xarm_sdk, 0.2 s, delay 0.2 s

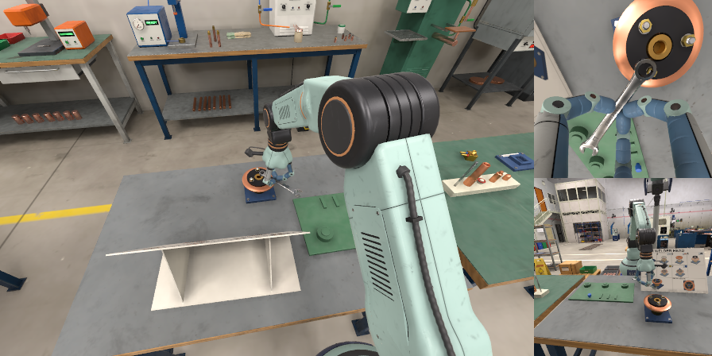R 558 67 987, 0 0 -100, 69 -72 0, 8, tips 0 -19 133, 7 5 132, -7 4 133. Base. Camera 49 195 1551, 67 -13 -73, -18 -98 0
arm.set_servo_cartesian([558.4, 67.3, 987.2, -180.0, -0.3, 43.8])
arm.set_gripper_position(45)
arm.move_thumb(0.0, -18.8, 132.7)
arm.move_index(6.9, 4.9, 132.4)
arm.move_middle(-6.8, 4.5, 132.6)
base.move(0.0, 0.0, 0.0)

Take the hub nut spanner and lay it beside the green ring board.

arm.set_servo_cartesian([591.1, -3.0, 972.0, -180.2, -0.4, 15.6])
arm.set_gripper_position(0)
arm.move_thumb(0.0, -15.6, 131.3)
arm.move_index(2.1, 1.6, 128.9)
arm.move_middle(-1.8, 1.4, 128.9)
base.move(0.1, 0.0, 0.0)
